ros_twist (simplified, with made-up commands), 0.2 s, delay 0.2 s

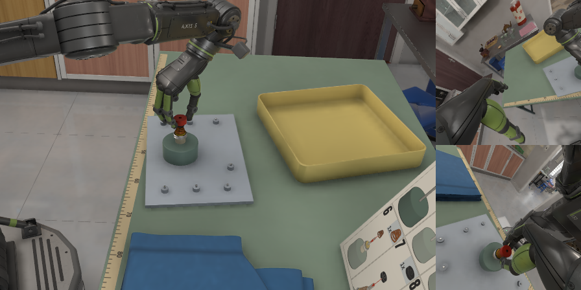R 504 -272 106, 1 -1 -100, -98 -20 -1, 24, tips 15 27 124, 24 65 126, 6 65 126, -10 40 66, -21 39 60. L 426 37 321, 0 0 -100, -100 0 0, 96, tips 15 12 123, 21 -106 124, 4 -106 125, -13 -107 122, -28 -104 102. Base. Camera 241 -1106 674, 31 75 -59, 93 -36 4

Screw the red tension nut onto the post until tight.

right_twist: {linear: {x: 0.005, y: -0.001, z: -0.006}, angular: {x: 0.02, y: -0.02, z: -2.07}}
right_gripper: {position: 0.019}
right_thumb: {thumb_x: 0.002, thumb_y: 0.020, thumb_z: -0.002}
right_index: {index_x: -0.004, index_y: -0.015, index_z: -0.004}
right_middle: {middle_x: 0.000, middle_y: 0.007, middle_z: -0.005}
right_ring: {ring_x: 0.000, ring_y: 0.000, ring_z: -0.005}
right_little: {little_x: 0.000, little_y: 0.000, little_z: -0.005}
left_twist: {linear: {x: 0.000, y: 0.000, z: 0.000}, angular: {x: 0.00, y: 0.00, z: 0.00}}
left_gripper: {position: 0.096}
left_thumb: {thumb_x: 0.000, thumb_y: 0.000, thumb_z: 0.000}
left_index: {index_x: 0.000, index_y: 0.000, index_z: 0.000}
left_middle: {middle_x: 0.000, middle_y: 0.000, middle_z: 0.000}
left_ring: {ring_x: 0.000, ring_y: 0.000, ring_z: 0.000}
left_little: {little_x: 0.000, little_y: 0.000, little_z: 0.000}
cmd_vel: {linear: {x: 0.000, y: 0.000}, angular: {z: 0.00}}
